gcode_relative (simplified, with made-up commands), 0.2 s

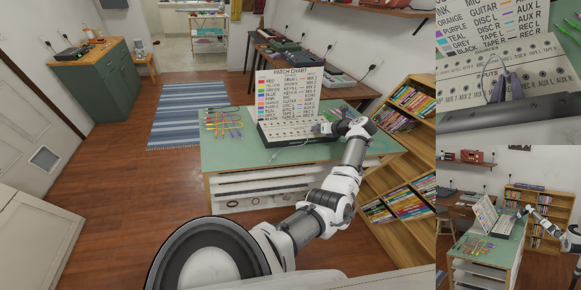R 755 -590 849, 75 2 -66, 2 -100 0, 13. Base. Camera 248 -9 1357, 66 -8 -75, -12 -99 0

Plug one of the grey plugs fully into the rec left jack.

G91 G1 X0.5 Y-0.1 Z-4.7 A0.0 B0.0 C0.0 S0.3
